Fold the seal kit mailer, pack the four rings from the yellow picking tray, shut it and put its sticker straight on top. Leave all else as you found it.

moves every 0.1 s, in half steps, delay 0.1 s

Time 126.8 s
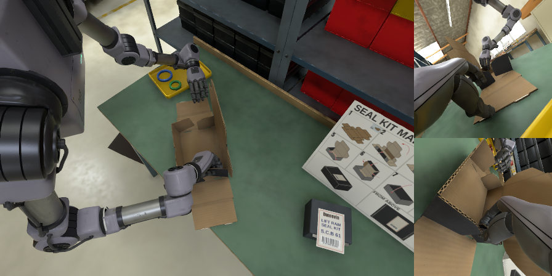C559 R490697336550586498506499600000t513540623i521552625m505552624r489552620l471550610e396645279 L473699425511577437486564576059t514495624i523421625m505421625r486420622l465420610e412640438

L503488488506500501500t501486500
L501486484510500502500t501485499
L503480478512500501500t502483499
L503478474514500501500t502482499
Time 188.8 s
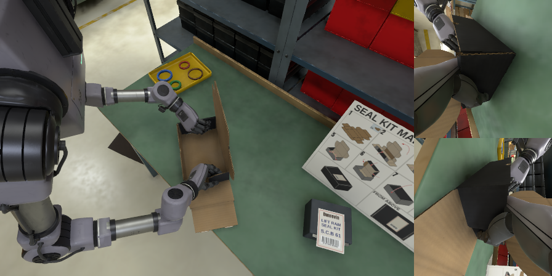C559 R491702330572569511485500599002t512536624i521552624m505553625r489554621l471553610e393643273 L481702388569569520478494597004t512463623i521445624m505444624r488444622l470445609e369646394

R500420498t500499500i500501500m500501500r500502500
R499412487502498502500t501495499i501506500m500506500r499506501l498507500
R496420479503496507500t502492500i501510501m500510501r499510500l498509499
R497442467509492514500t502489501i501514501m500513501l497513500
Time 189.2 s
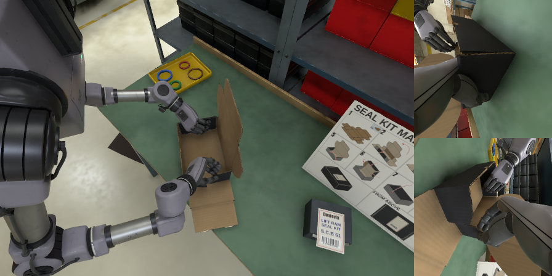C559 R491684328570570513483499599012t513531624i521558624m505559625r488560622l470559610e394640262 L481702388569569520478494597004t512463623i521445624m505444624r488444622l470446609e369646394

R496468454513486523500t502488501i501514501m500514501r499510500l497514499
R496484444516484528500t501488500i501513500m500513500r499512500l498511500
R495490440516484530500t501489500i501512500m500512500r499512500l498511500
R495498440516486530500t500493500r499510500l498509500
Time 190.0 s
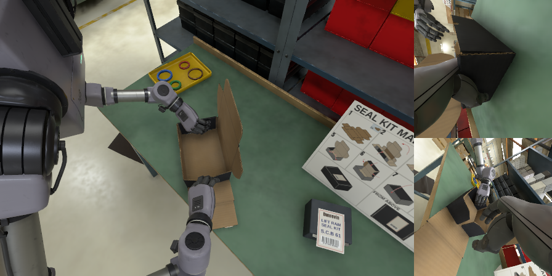C559 R486681305531585544472464589050t515514624i523579625m505579626r486579621l465580610e412627233 L481702388569569520478494597004t512463623i521445624m505444624r488444622l470446609e369646394

R486532452520494529500
R485534454520494529500
R485534454520494529500
R485534454520494531500
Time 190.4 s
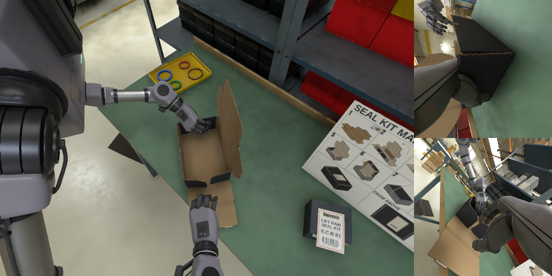C559 R482687295510580558477445580051t515514624i523579625m505579626r486579621l465580610e416630235 L481702388569569520478494597004t512463623i521445624m505444624r488444622l470446609e369646394

R483536453520494531500
R483536455518494528500
R484532460517494526500
R490520478511496517500
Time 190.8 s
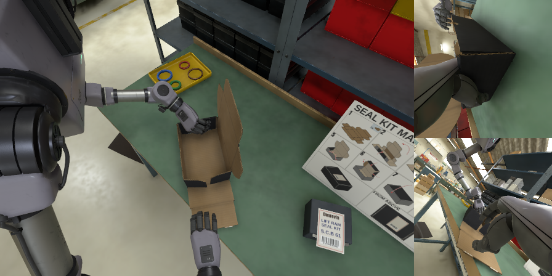C559 R479693286493572569486431571051t515514624i523579625m505579626r486579621l465580610e422634240 L481702388569569520478494597004t512463623i521445624m505444624r488444622l470446609e369646394

hold
hold
hold
hold
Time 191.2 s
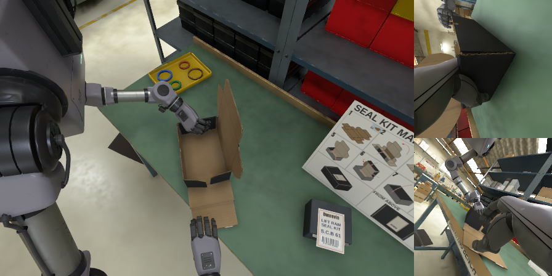C559 R478694285489569571489428568051t515514624i523579625m505579626r486579621l465580610e426636243 L481702388569569520478494597004t512463623i521445624m505444624r488444622l470446609e369646394

hold
R500520500
R500540502
R499548506
R496546507
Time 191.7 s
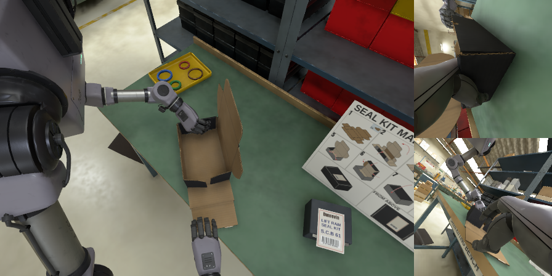C559 R478699285489569571489428568051t515514624i523579625m505579626r486579621l465580610e428638245 L481702388569569520478494597004t512463623i521445624m505444624r488444622l470446609e369646394

R496540518
R495532525
R493518533
R495504534
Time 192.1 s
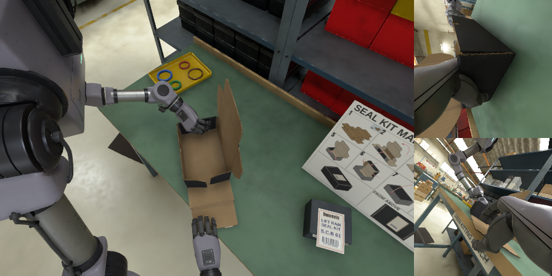C559 R477708289489569571489428568051t515514624i523579625m505579626r486579621l465580610e432642253 L481702388569569520478494597004t512463623i521445624m505444624r488444622l470446609e369646394

R495492522
R497482505
R498478498498498500500
R500478500
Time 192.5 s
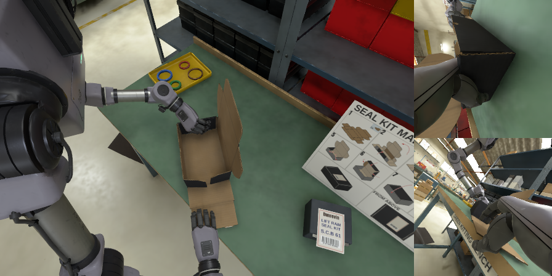C559 R476705293489570571489428569051t515514624i523579625m505579626r486579621l465580610e428641251 L481702388569569520478494597004t512463623i521445624m505444624r488444622l470446609e369646394

R500480502496500499500
R497478503494502499500
R496472507486500499500t500501500
R497466516480500498500
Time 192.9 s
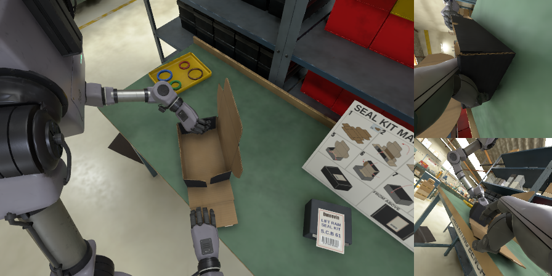C559 R476701294489573567488432572051t515513624i523579625m505579626r486579621l465580610e423639247 L481702389569569520478494597004t512463623i521445624m505444624r488444621l470446609e369646395

R495464522478500495500
R495466525480500496500
R494472527478500497500t500502500
R493476531476500497500
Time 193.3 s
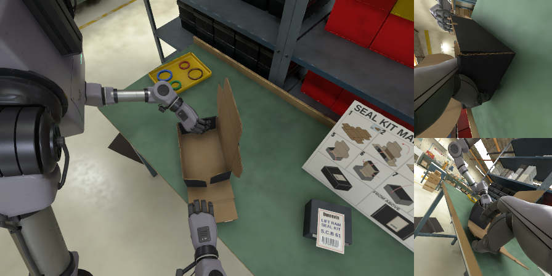C559 R476694298491584554486445583051t515513624i523579625m505579626r486579621l465580610e417634240 L481702389570569520478494597004t512463623i521445624m505444624r488444621l470446609e369646395

R495486522486500497500
hold
Rt500503500
R500500500
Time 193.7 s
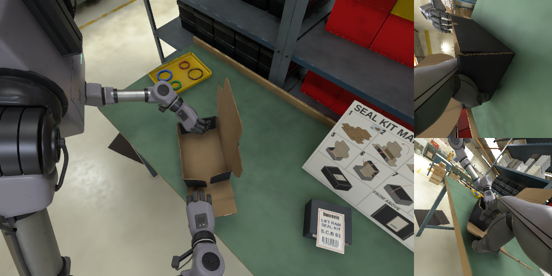C559 R475691301492588546486453587051t515514624i523579625m505579626r486579621l465580610e416633239 L481702389570569520478494597004t512463623i521445624m505444624r488444621l470446609e369646395

R502502498500500500500
R521516488498500500500
R541532480
R552536487498500500500
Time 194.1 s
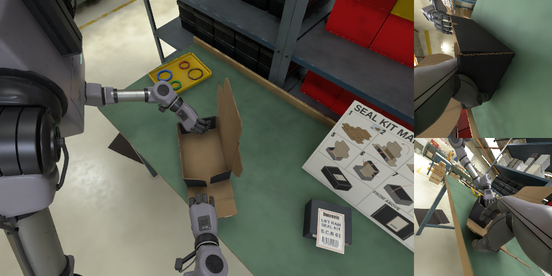C559 R478694299492589546486454587049t515515624i523579625m505579626r486579621l465580610e417634240 L481702389570569520478494597004t512463623i521445624m505444624r488444621l470446609e369646395

R556534498
R559530511
R553526522t500500499
R532516542
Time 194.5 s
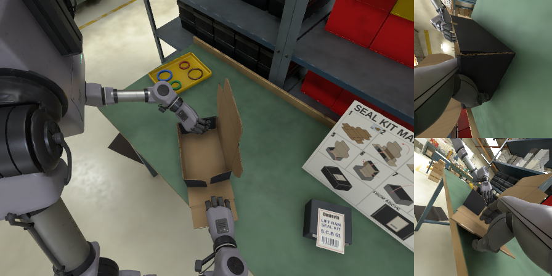C559 R492701300492589546486454587049t515515624i523579625m505579626r486579621l465580610e432641250 L481702389570569520478494597004t512463623i521445624m505444624r488444621l470446609e369646394

R507508555498500500500
R493504552
R490502545t500501501
R491490533
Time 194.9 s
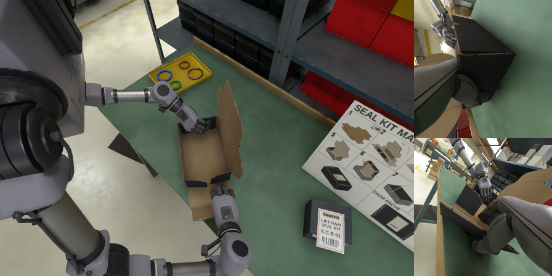C559 R493702310493589545485455588050t515514623i523579625m505579626r486579621l465580610e432643255 L482702389569569520478494597004t512463623i521445624m505445624r488445621l470446609e369646394

R494476519t500501501
R495470515t500503501
R495468515
R493464523t500508500
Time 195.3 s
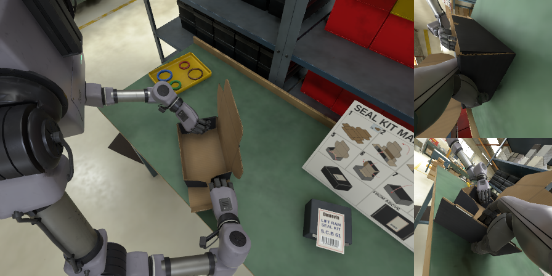C559 R492696314493589544485455588056t515508625i523579625m505579626r486579621l465580610e430643256 L482702388569569521478494597004t512463623i521445624m505445624r488445621l470446609e369646394

R491458531t500510500
R492456537t500512500
R491460541t501512500
R490466545t501510499
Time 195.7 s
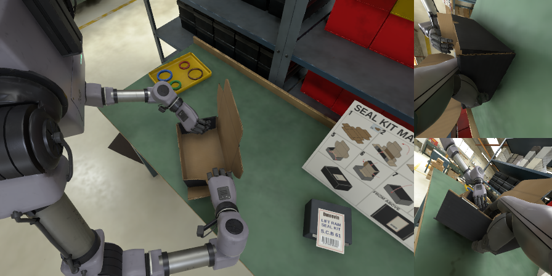C559 R491687321493589544485455588050t515514625i523579625m505579626r486579621l465580610e428644257 L482702389569569520478494597004t512463623i521445624m505444624r488445621l470446609e369646394

R490472547
R489478551
R488478545t501502499r500501500
R487456505504500501500t501497500i500504500m500504500r500504500l499503500 L498514500
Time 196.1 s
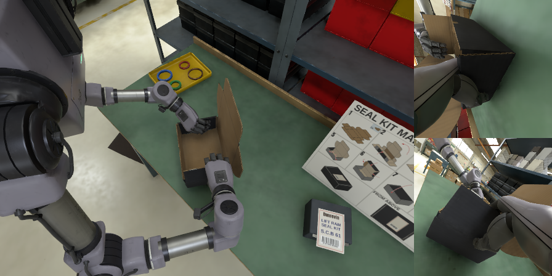C559 R489681331493589544485455588046t515518624i523579625m505579626r486579621l465580610e426646263 L481702389570569520478494597004t512463623i521445624m505444624r488445621l471446609e369646394

R485436456506500501500t501495500i500505500m500505500r500505500
R490440422506500501500t500493500l499504500
R496460411506500501500t500494500
R506484403506500501500t500495500
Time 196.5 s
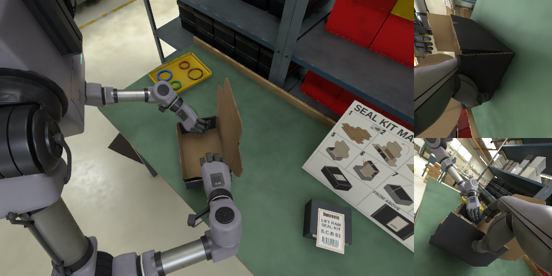C559 R487670321492588548486452586057t515512624i524584625m505584625r486584621l464584610e426641251 L481702389570569520478494597004t512463623i521445624m505444624r488445621l471446609e369646395

R514502399t500498500
R515518399504500501500
R515532401504500501500
R513550409504500501500
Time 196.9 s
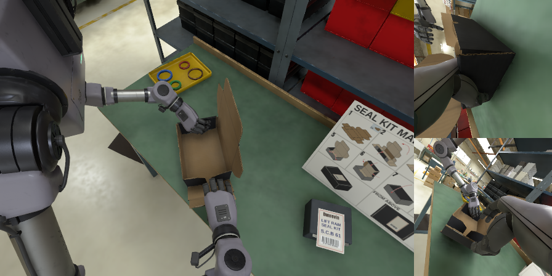C559 R490672297492586551486448584060t515509624i524584625m505584625r486584621l464585610e428628233 L481702389570569520478494597004t512463623i521445624m505444624r488445621l471446609e369646395

R512560425
R507542457500500500500
R501516486
hold
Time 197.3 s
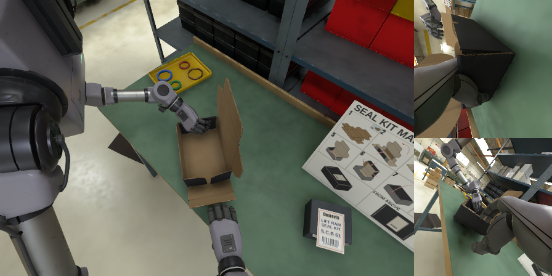C559 R492680287491585552486447584060t515510624i524584625m505584625r486584621l464585610e430629233 L481702389569569520478494597004t512463623i521445624m505444624r488445621l471446609e369646394

hold
R498532502
R494560507
R489556530502500500500
